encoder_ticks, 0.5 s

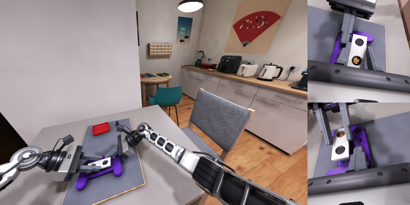R joints 47 0 -51 58 -90 65 -73, 462 156 51, -17 85 -49, 98 21 2, 0. L joints 18 57 -29 104 -74 60 -63, 418 183 75, 17 -80 -57, -98 -21 0, 37. Torso joints 347. Base. Camera 127 -14 498, 88 -12 -47, -14 -99 0
2584,2043,1469,2713,1028,2790,1220,0,2258,2699,1723,3236,1202,2729,1328,37,347,0,0,2048

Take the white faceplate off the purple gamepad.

2582,2037,1452,2683,1007,2791,1220,0,2272,2707,1729,3245,1208,2738,1346,27,345,0,0,2048
